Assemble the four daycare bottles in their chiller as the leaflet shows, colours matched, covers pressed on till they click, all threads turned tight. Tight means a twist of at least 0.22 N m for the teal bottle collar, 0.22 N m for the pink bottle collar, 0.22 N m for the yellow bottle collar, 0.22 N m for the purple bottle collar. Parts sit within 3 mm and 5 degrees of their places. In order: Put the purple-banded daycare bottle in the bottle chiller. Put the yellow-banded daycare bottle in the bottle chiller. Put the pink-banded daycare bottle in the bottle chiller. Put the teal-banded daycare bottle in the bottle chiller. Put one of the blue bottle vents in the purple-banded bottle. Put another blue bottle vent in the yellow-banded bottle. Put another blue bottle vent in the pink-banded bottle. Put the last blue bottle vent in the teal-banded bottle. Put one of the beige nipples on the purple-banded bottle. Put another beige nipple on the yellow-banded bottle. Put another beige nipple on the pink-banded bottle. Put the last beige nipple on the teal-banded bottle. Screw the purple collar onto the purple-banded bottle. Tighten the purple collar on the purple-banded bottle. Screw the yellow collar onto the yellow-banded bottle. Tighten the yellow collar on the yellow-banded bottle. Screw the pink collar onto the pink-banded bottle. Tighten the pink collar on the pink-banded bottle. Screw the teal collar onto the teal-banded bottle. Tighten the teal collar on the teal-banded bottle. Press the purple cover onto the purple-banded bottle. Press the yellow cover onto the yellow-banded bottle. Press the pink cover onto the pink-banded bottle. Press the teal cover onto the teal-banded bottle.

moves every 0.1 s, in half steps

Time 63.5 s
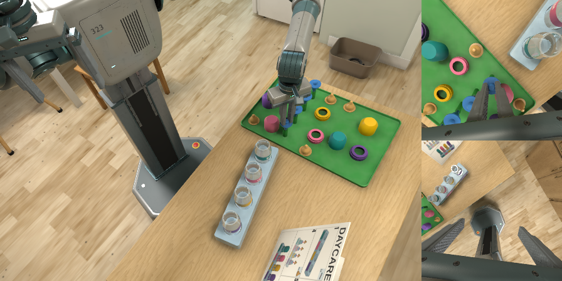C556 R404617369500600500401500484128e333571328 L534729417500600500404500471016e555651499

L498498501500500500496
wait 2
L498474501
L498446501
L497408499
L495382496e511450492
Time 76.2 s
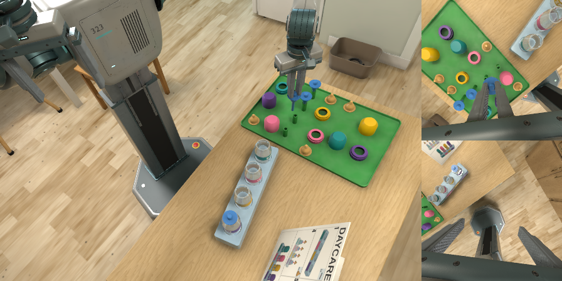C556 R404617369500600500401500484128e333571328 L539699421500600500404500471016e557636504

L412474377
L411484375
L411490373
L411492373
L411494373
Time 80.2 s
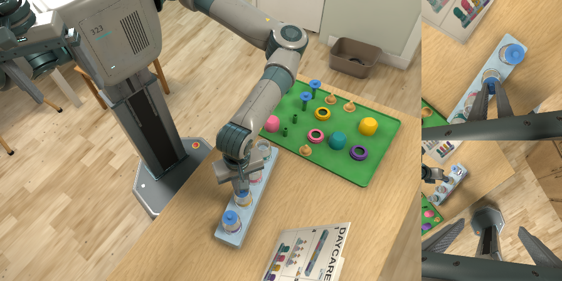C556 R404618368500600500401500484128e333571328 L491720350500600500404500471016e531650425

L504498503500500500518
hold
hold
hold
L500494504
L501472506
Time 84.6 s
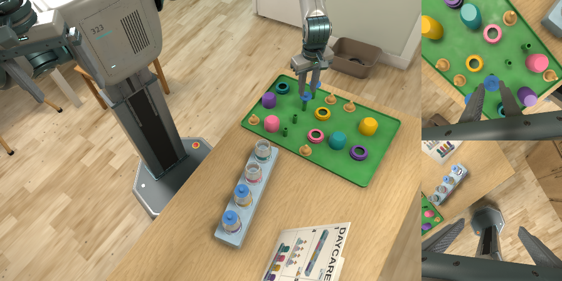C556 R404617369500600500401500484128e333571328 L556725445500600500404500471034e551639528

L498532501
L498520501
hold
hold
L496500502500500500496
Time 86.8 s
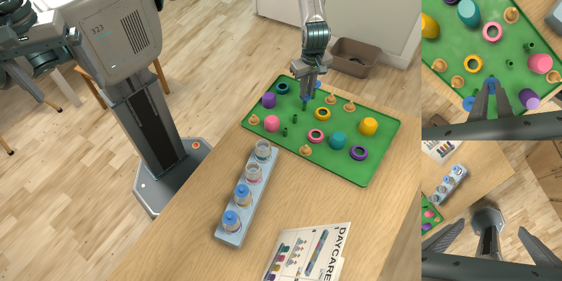C556 R404617369500600500401500484128e333571328 L556728445500600500404500471016e551640527

L497404499
L493380495
L479370477
L463378456e516472462
L442410429e524484426
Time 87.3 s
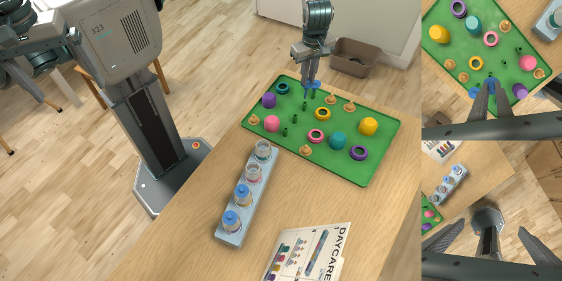C556 R404617369500600500401500484128e333571328 L554708442500600500404500471016e552635528

L425442404e529494397
L414468389
L410480380
L408484381
L406484382
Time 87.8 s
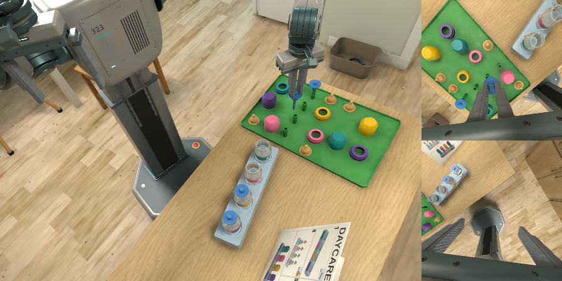C556 R405618369500600500401500484128e333571328 L539700422500600501404500471016e557635505

L406484382
L406484382
L408486381e487504351
L408486381e478500351
L408486381e471494350
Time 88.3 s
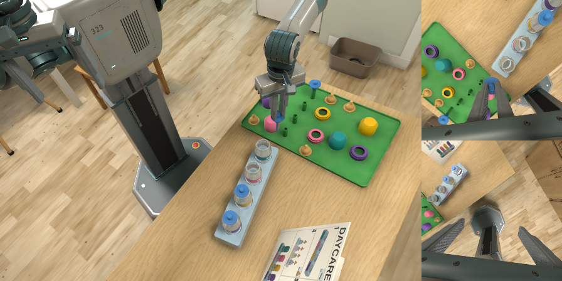C556 R404617369500600500401500484128e333571328 L522697398500600501404500471016e556637475

L408484381e461500353
L409484383e454500357
L411486386e449498364
L425500404
L441512427
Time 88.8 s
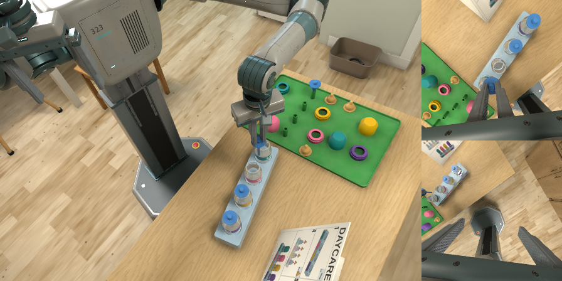C556 R404618369500600500401500484128e333571328 L505695375500600501404500471016e548636448

L464514458
hold
hold
hold
hold
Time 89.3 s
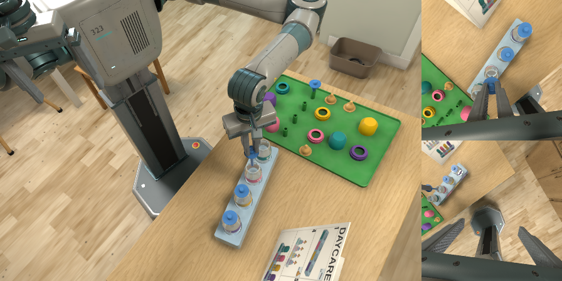C556 R404617369500600500401500484128e333571328 L501697370500600500404500471016e545637442

hold
hold
hold
L502498504
L503498505
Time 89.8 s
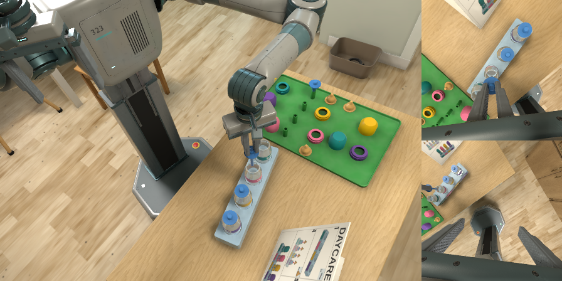C556 R404618368500600500401500484128e333571328 L501697370500600500404500471016e545637442

hold
hold
hold
hold
L499522503
L499548503
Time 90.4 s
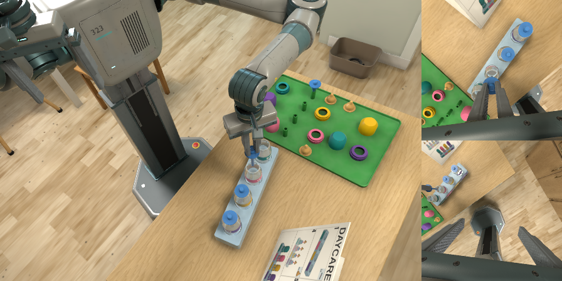C556 R404617369500600500401500484128e333571328 L501698370500600500404500471016e545637442

L499580503
L498596501
L498592501
L499576503
L499556503
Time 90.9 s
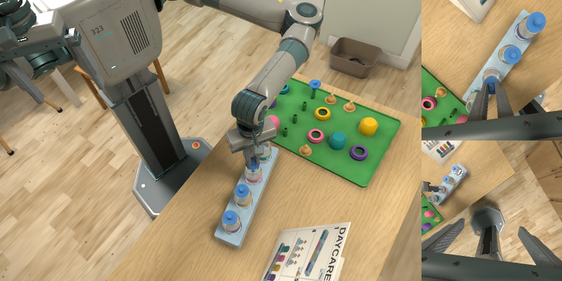C556 R404618368500600500401500484128e333571328 L501715370500600501404500471016e543647443

L499542503
L499526503
hold
hold
hold
L501500502500500500518
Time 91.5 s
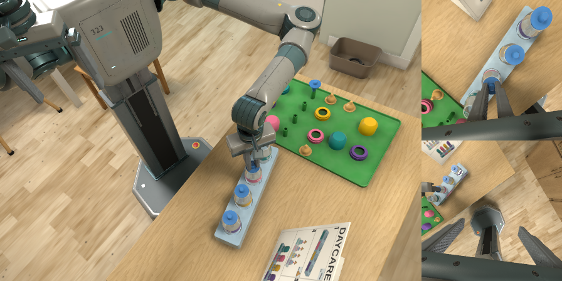C556 R404618369500600500401500484128e333571328 L501719370500600500404500471016e543650444

hold
hold
L499498503
L499492503
L501472506
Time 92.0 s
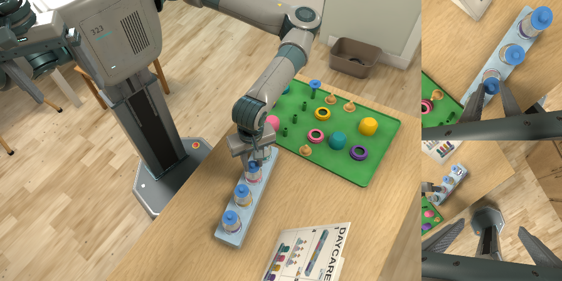C556 R404618369500600500401500484128e333571328 L501719370500600500404500471034e543650444

L507450514e511470508
L529446541e528464540
L553458574
L575478603
L587494619
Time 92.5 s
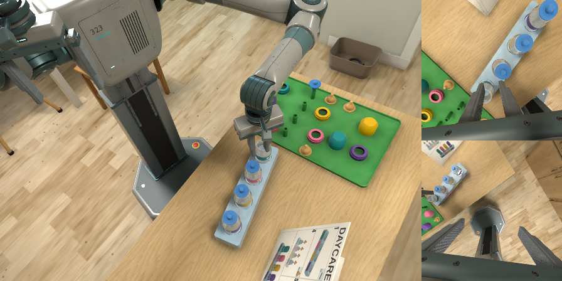C556 R404618368500600500401500484128e333571328 L509712380500600500404500471034e548645453

L590506624
L590510624500500500500
L590512624
L590512624e524484648
L590510624
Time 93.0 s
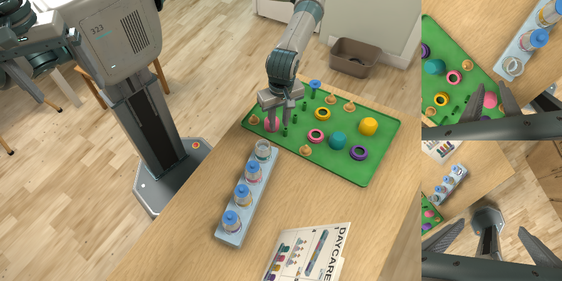C556 R404618369500600500401500484128e333571328 L527714404500600500404500471034e556644482

L590510624
L590510624
L590512624
L589512622
L588510623
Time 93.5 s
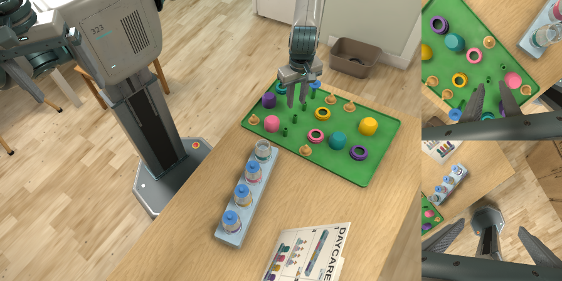C556 R404617369500600500401500484128e333571328 L545717428500600500404500471034e555640510

L589510622
L588510623
L589510622
L585512618
L573520600
